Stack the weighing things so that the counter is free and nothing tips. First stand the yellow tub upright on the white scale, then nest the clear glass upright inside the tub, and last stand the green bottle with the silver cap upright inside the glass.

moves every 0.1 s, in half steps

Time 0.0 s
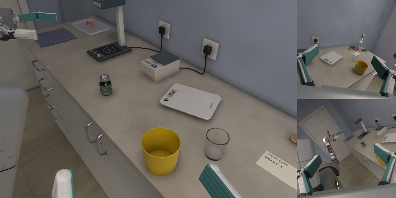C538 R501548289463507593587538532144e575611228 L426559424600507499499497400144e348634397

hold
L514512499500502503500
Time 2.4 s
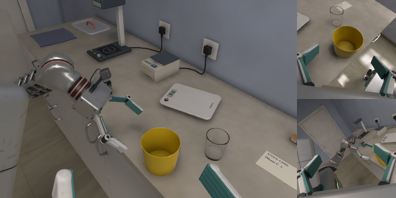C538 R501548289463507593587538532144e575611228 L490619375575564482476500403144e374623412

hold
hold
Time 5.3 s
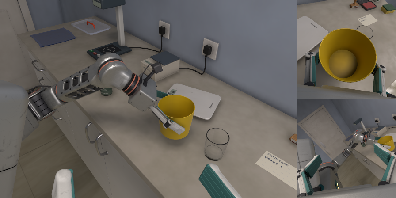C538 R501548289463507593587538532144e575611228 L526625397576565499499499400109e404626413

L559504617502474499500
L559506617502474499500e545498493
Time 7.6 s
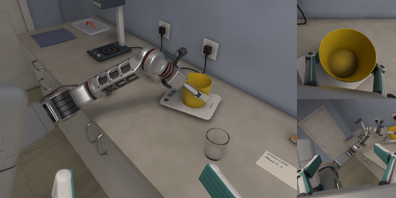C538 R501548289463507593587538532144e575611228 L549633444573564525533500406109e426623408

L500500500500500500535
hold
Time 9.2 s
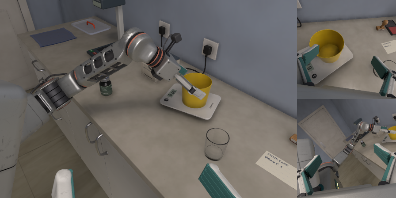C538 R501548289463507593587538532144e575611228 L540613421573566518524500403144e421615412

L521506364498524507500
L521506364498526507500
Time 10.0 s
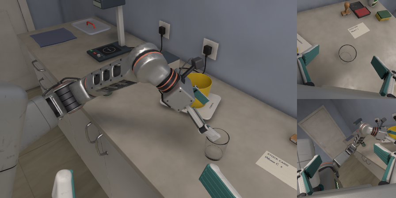C538 R501548289463507593587538532144e575611228 L547614380571571499498500400144e434614407

hold
hold
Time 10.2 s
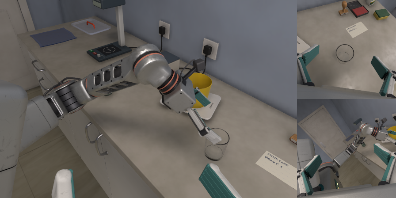C538 R501548289463507593587538532144e575611228 L547614378571571499497500400144e435613406

hold
L508516501500500500460
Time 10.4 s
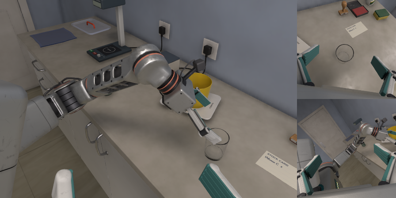C538 R501548289463507593587538532144e575611228 L547615378571571498497500400144e435614406

L517534502500500500460
L526554500500500500460
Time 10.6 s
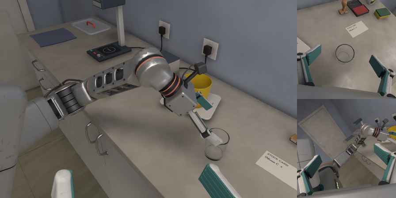C538 R501548289463507593587538532144e575611228 L549618378570571498497500400124e435615406

L530560499500500500461
L527552499
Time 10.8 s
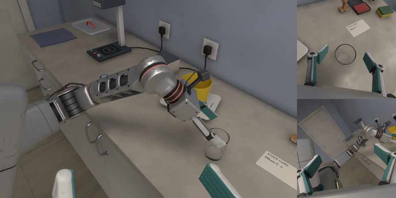C538 R501548289463507593587538532144e575611228 L551624378570571498497500400101e436618405

L520538500
L511522501
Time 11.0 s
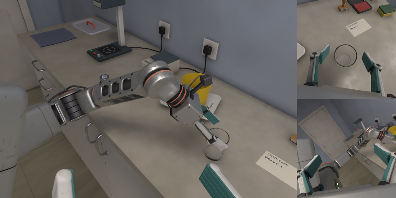C538 R501548289463507593587538532144e575611228 L553627378570571498497500400097e437620404

hold
hold
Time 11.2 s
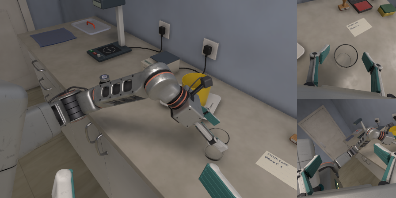C538 R501548289463507593587538532144e575611228 L553627378570571498497500400097e437621404

hold
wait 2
L500500500500500500460
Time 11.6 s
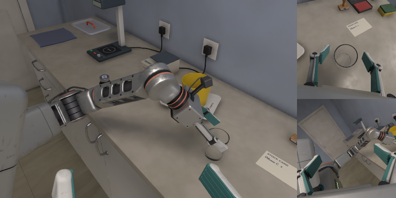C538 R501548289463507593587538532144e575611228 L553627378570571498497500400097e437621404

L500500500500500500460
L500500500500500500460
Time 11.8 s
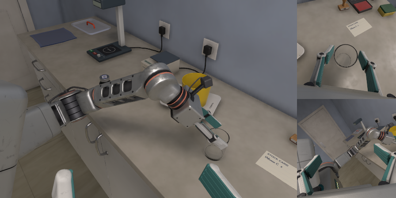C538 R501548289463507593587538532144e575611228 L553627378571571498497500400067e437621404

L500500500500500500460
L500500500500500500490
L500500500500500500490
L500486503500498500490
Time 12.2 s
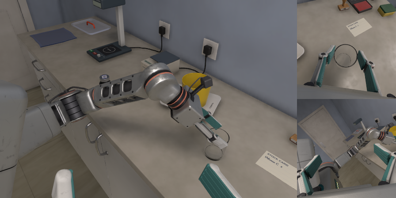C538 R501548289463507593587538532144e575611228 L553627378571571498497500400067e437621404

L499458506500494500500
L499424521499490498500
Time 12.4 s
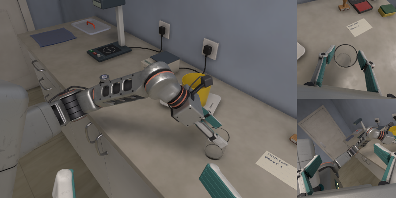C538 R501548289463507593587538532144e575611228 L553627379570571499498500400067e437619404

L495402545499486498500
L493396569500484500500e503434508
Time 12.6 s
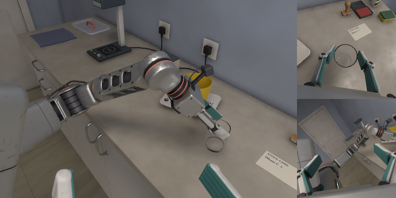C538 R501548289463507593587538532144e575611228 L553617382571571501502500400067e438614405

L492398587500484500500
L493402595500484500500
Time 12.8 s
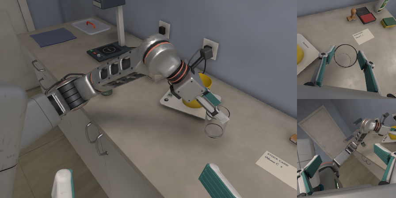C538 R501548289463507593587538532144e575611228 L552608389570571505507500400067e438608405

L491404599502482499500
L489416605502482499500
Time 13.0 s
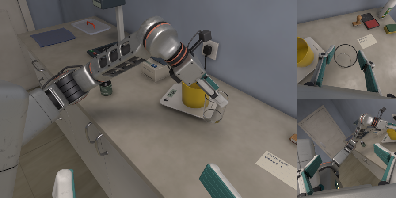C538 R501548289463507593587538532144e575611228 L552600398570571508512500401067e438601406

L489438615502482499500
L489466625502482499500
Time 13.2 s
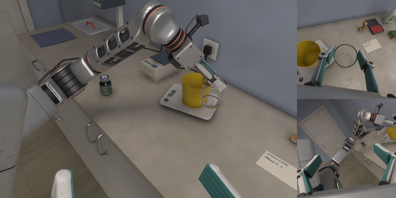C538 R501548289463507593587538532144e575611228 L551594407569571512517500402067e437596406

L488488631500482497500
L487500632500482497500
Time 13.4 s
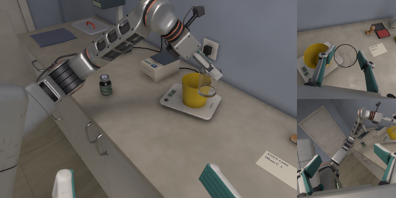C538 R501548289463507593587538532144e575611228 L550592419569571516522500403067e436594406

L486504631502484499500
L487504617500484500500
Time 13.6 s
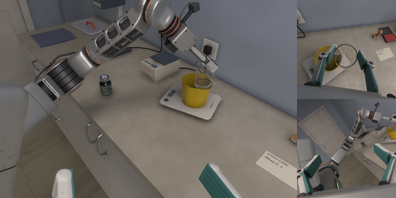C538 R501548289463507593587538532144e575611228 L549593430568571519527499404067e435594407

L490502591500488500500e508492497
L494502561500490500500
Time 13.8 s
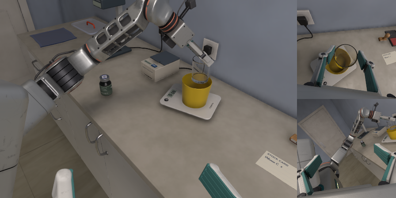C538 R501548289463507593587538532144e575611228 L547593440567571521531499405067e435593407

hold
hold
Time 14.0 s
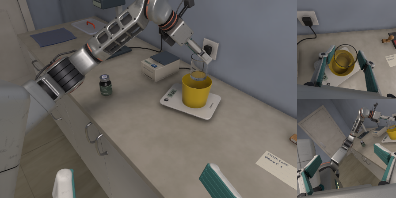C538 R501548289463507593587538532144e575611229 L547593444567571523533499406067e436593406

L500496500502500499500
hold
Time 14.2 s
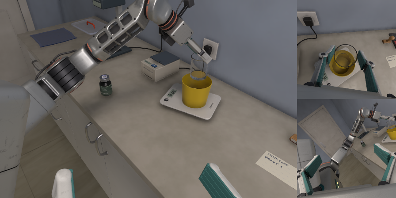C538 R501548289463507593587538532144e575611229 L547593444567571523533500406067e436593406

L500500500
L499514498
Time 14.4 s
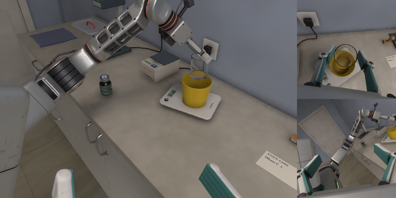C538 R501548289463507593587538532144e575611229 L547593444567571523533500406067e436593406

L499536498
L499564498
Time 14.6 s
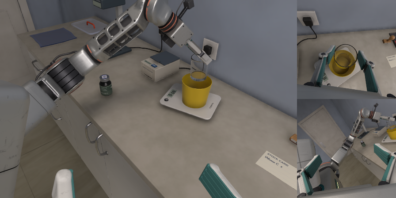C538 R501548289463507593587538532144e575611229 L547594443567570523533500406067e435594407

L498584501
L498590501
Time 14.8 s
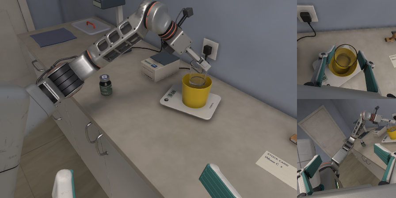C538 R501548289463507593587538532144e575611229 L547603444567570524533500406067e434599408

L499588498
L499576498
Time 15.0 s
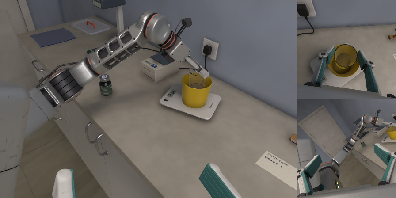C538 R501548289463507593587538532144e575611229 L547610444567570524533500406067e432605409

L499560498
L500544500
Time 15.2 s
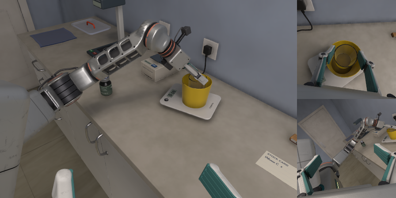C538 R501548289463507593587538532144e575611229 L547616443567570523533500406067e430609409

L500534500
L499526498
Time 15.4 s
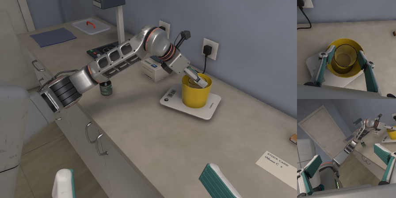C538 R501548289463507593587538532144e575611229 L547619444567570523533500406067e430611409

hold
hold
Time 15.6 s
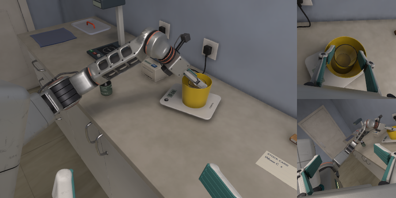C538 R501548289463507593587538532144e575611229 L547622443567570523533500406067e429612409

hold
L500502500500500500510
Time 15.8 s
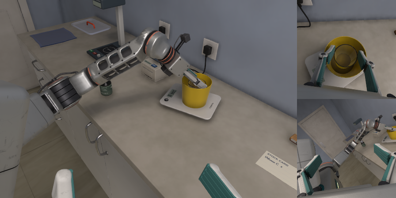C538 R501548289463507593587538532144e575611229 L547622443567570523533500406067e429612409

L500502500500500500506
hold
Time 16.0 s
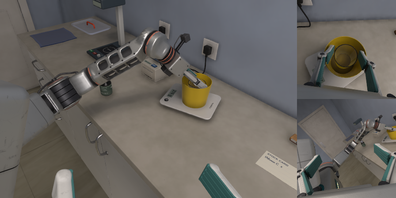C538 R501548289463507593587538532144e575611229 L547622443567570523533500406072e429612409

hold
L500486500498500501497e509494495
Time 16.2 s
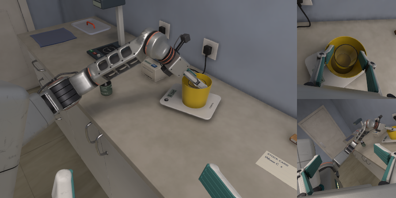C538 R501548289463507593587538532144e575611229 L547622443567570523533500406074e429612409

L500458500
L497430500500500500500
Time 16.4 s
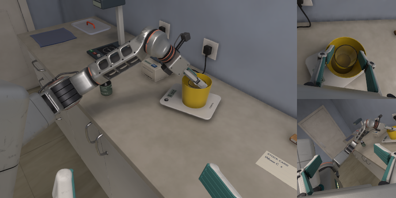C538 R501548289463507593587538532144e575611228 L547621444567571523533500406071e430611409

L488416501
L467430506500498500500
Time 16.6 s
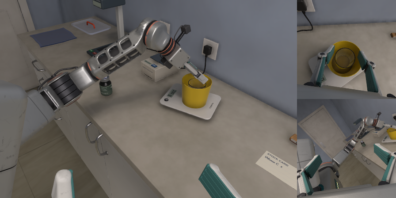C538 R501548289463507593587538532144e575611228 L546612443567571523533500406071e431606409

L435456511500494500500
L400484515500490500503
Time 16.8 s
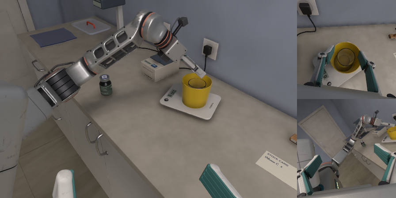C538 R501548289463507593587538532144e575611228 L542607444567571524534500406071e428604410

L378500519502484499500
L366508521500482500500
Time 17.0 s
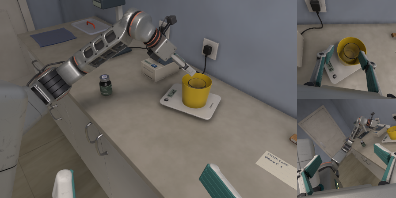C538 R501548289463507593587538532144e575611228 L532607446566570527538500408074e419606413

L365510519500480500500
L364510521500480500500
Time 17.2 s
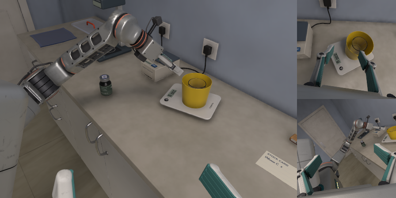C538 R501548289463507593587538532144e575611228 L523608447565570531543500409074e408607416

L364512521500480500500e381518507
L362514522500480500500
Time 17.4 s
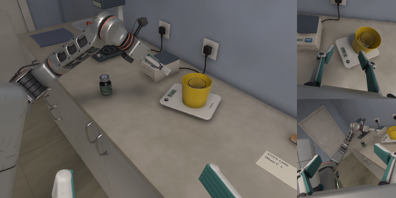C538 R501548289463507593587538532144e575611228 L508609449563569536550500413074e397609416

L364514521500480500500
L364512521500480500500
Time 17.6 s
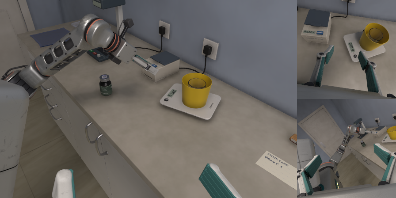C538 R501548289463507593587538532144e575611229 L496610451561569540555501416074e386610416

L364510521500480500500
L362512522498480501500
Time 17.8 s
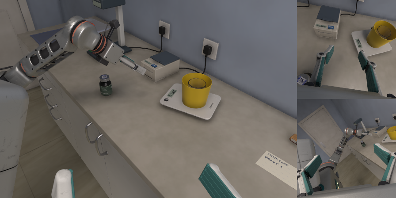C538 R501548289463507593587538532144e575611228 L484611453558568544560500420074e375610414

L364512521498480501500
L364512521500480500500
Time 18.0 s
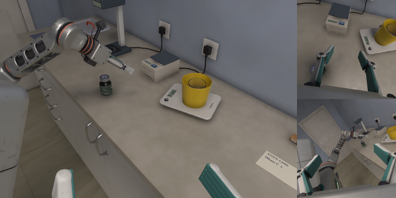C538 R501548289463507593587538532144e575611228 L475612454556569546563500423074e363608411

L368510520500480500500
L381508517500484500500
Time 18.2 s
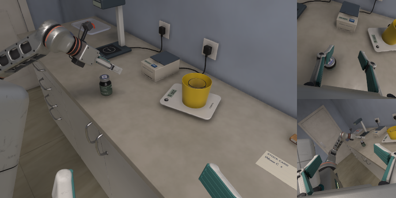C538 R501548289463507593587538532144e575611229 L460613456553568551569500428074e351604406

L406506513500486500500
L438506508
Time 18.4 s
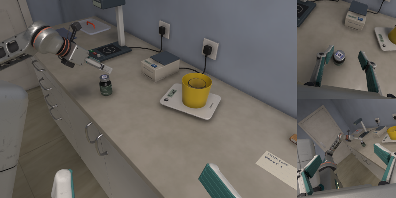C538 R501548289463507593587538532144e575611228 L451613458551568553572500431074e342598400

L468504505
hold
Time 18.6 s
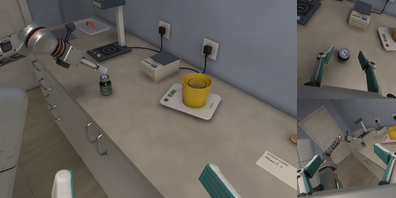C538 R501548289463507593587538532144e575611228 L447614458550568554574500432074e338595397

hold
hold
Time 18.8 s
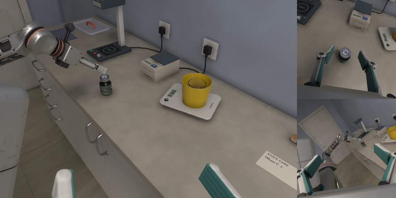C538 R501548289463507593587538532144e575611229 L447614458550568554573500432074e338594397

hold
L506516508
L513534513
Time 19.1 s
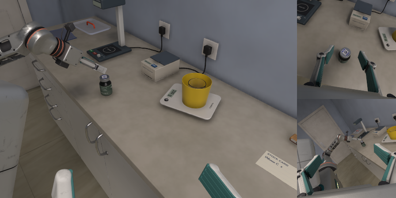C538 R501548289463507593587538532144e575611228 L447614459550568554573500432074e338595397

L518554519
L522560521
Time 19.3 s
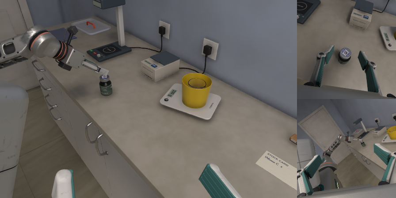C538 R501548289463507593587538532144e575611228 L448619460549568554573500432074e339596398

L518554519
L514542515
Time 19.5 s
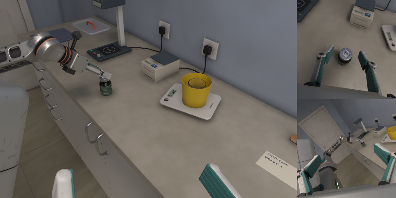C538 R501548289463507593587538532144e575611228 L450624462550568554573500432074e340597399

L508524507
L504510502
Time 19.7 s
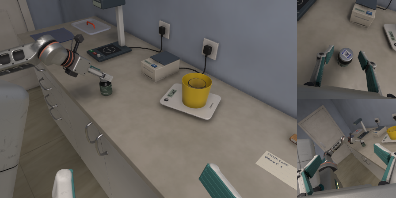C538 R501548289463507593587538532144e575611228 L451626463550568554573500432074e341598399

hold
hold
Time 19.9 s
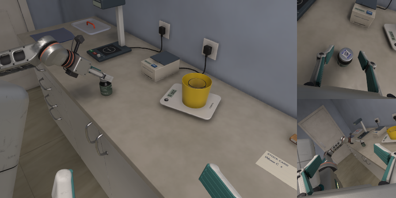C538 R501548289463507593587538532144e575611228 L451627463550568554573500432074e341598399

hold
L500500500500500500460
L500500500500500500460
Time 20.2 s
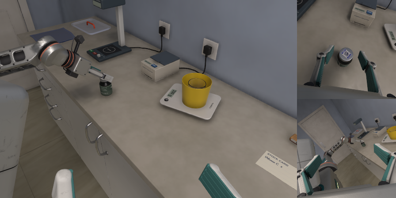C538 R501548289463507593587538532144e575611228 L451627463550568554573500432073e341598399

L500500500500498500460
L500500500500500500460
